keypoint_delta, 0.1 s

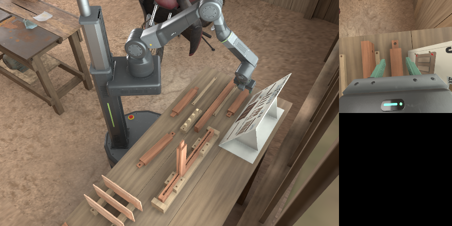R 415 1225 1180, 24 91 34, 82 0 -58, 58. Base. Camera 2072, -1 77 63, 100 1 0

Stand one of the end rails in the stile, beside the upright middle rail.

R499503500 B500500500
